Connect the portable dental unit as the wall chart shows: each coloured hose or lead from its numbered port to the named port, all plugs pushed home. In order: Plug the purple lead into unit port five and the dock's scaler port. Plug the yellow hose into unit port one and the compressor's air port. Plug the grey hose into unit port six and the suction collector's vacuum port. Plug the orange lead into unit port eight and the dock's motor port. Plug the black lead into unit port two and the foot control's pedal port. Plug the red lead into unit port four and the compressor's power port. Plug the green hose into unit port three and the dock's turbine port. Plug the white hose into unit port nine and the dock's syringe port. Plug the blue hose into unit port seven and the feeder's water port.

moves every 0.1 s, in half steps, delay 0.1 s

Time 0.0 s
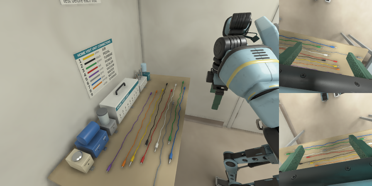C534 R618581422501600500463500407110e654564480 L572591357501600499463500407110e576563287

hold
B504499500
B514498500
B527496500
B540495500
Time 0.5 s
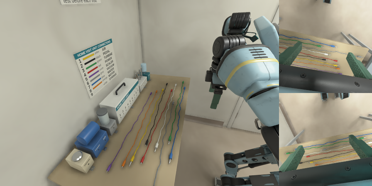C534 R615580424500600500463500407110e652563481 L570590359500600500463500407110e574563288

B550493501
B556492501
B559492500
B559492500
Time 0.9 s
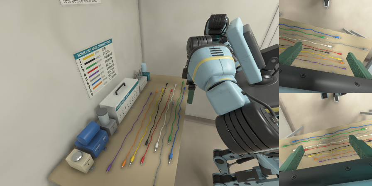C534 R597581434501600500463500407110e634564491 L551591369501600499463500407110e556564298

B555492500
B548493500
B539494500
B527496501
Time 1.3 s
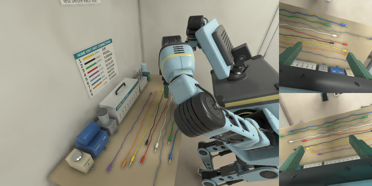C534 R573581448501600500463500407110e612564503 L527591383501600499463500407110e534564310

B513498501
hold
hold
hold
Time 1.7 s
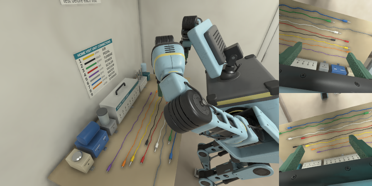C534 R569581450501600500463500407110e605564507 L523591385501600499463500407110e528564314

hold
hold
hold
hold
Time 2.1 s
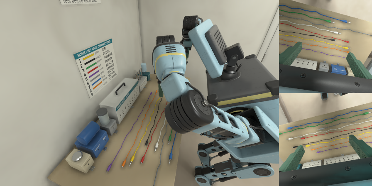C534 R569581450501600500463500407110e606564507 L523591385501600499463500407110e528564314

hold
hold
R498502501499502498460 L497502499502498499460
R495512496492506495460 L494508494505492492460
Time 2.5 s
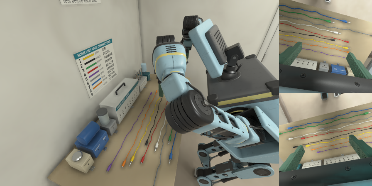C534 R569581450501600500463500407110e606564507 L523591385501600499463500407110e528563314

R492524491483512492460 L488518489510484482460
R487536487470522486460 L481526489517478475463
R482546483460528483500 L479530490521474470500
R481544481457530480500 L481532496525470465500
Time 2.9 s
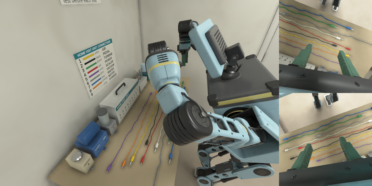C534 R567587448508598482451488414060e605568510 L520595383514598510477513404057e526569309

R481538481457532480500e511552536 L479534501528466466500
R478534481457532480500e517550534 L477532508529466467500
R475530483455534481500 L475528513531466466500e500548455
R468526487455536481500 L473526517529464467500
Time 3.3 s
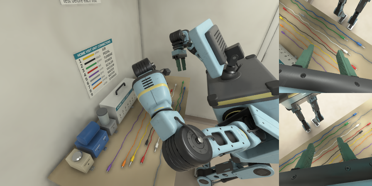C534 R562595443513585449429472435056e607580518 L516602384533587536508536407056e524581298

R463522490457536480500 L470526519528462470500
R460522493459536481500 L466528522527462471500
R455520496461538484500 L462526522525462472500
R451522501463540483500 L459526521524460470500
